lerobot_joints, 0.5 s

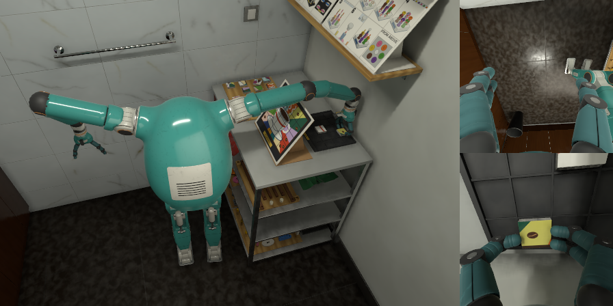R joints 55 100 -126 35 -9 67 96, 130 -838 880, -6 -1 -100, 99 13 -6, 41, tips 0 -31 130, 12 28 131, -12 28 131. L joints 40 117 -78 121 -88 36 -73, 223 520 811, 0 0 -100, 0 -100 0, 126, tips 0 75 145, 12 -74 147, -12 -74 147. Torso joints 468. Base. Camera -1109 -18 2109, 68 -11 -72, -15 -99 1
{"right_j1.pos": 55.4, "right_j2.pos": 100.1, "right_j3.pos": -126.2, "right_j4.pos": 35.1, "right_j5.pos": -9.4, "right_j6.pos": 67.1, "right_j7.pos": 96.1, "right_grip.pos": 33, "right_thumb_x.pos": 0.0, "right_thumb_y.pos": -30.6, "right_thumb_z.pos": 130.3, "right_index_x.pos": 11.5, "right_index_y.pos": 27.9, "right_index_z.pos": 131.0, "right_middle_x.pos": -11.5, "right_middle_y.pos": 28.0, "right_middle_z.pos": 130.9, "left_j1.pos": 39.9, "left_j2.pos": 117.0, "left_j3.pos": -78.1, "left_j4.pos": 120.7, "left_j5.pos": -87.8, "left_j6.pos": 36.3, "left_j7.pos": -73.4, "left_grip.pos": 100, "left_thumb_x.pos": 0.0, "left_thumb_y.pos": 75.1, "left_thumb_z.pos": 145.5, "left_index_x.pos": 11.5, "left_index_y.pos": -74.1, "left_index_z.pos": 146.5, "left_middle_x.pos": -11.5, "left_middle_y.pos": -74.1, "left_middle_z.pos": 146.5, "t1.pos": 468.4, "forward.pos": 0.0, "left.pos": 0.0, "turn_left.pos": 0.0}

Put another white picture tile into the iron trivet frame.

{"right_j1.pos": 57.5, "right_j2.pos": 101.3, "right_j3.pos": -126.1, "right_j4.pos": 35.9, "right_j5.pos": -11.8, "right_j6.pos": 67.5, "right_j7.pos": 97.0, "right_grip.pos": 38, "right_thumb_x.pos": 0.0, "right_thumb_y.pos": -33.1, "right_thumb_z.pos": 130.3, "right_index_x.pos": 11.5, "right_index_y.pos": 31.1, "right_index_z.pos": 131.0, "right_middle_x.pos": -11.5, "right_middle_y.pos": 31.3, "right_middle_z.pos": 131.0, "left_j1.pos": 39.9, "left_j2.pos": 117.0, "left_j3.pos": -78.1, "left_j4.pos": 120.7, "left_j5.pos": -87.7, "left_j6.pos": 36.3, "left_j7.pos": -73.5, "left_grip.pos": 100, "left_thumb_x.pos": 0.0, "left_thumb_y.pos": 75.1, "left_thumb_z.pos": 145.4, "left_index_x.pos": 11.5, "left_index_y.pos": -74.1, "left_index_z.pos": 146.5, "left_middle_x.pos": -11.5, "left_middle_y.pos": -74.1, "left_middle_z.pos": 146.5, "t1.pos": 468.4, "forward.pos": -0.1, "left.pos": -0.1, "turn_left.pos": 0.0}
